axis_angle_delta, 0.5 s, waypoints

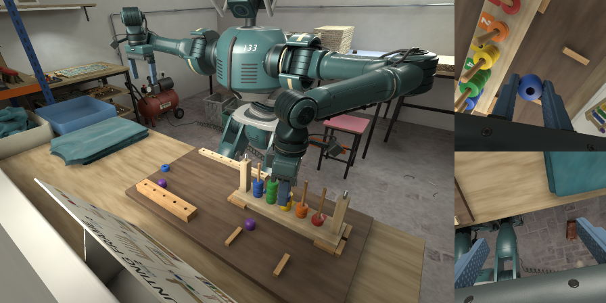R 286 -321 282, 0 0 -100, 0 -100 0, 110. L 438 368 147, 1 0 -100, 96 26 1, 29. Base. Camera 848 534 530, -66 -53 -52, -61 79 -3

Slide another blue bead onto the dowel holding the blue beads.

right position: 0.0 0.0 0.0
left position: -6.6 -10.5 3.1; rotation: -0.59 0.80 0.04 0.6; gripper: 2.4
base: 0.0 0.0 0.0
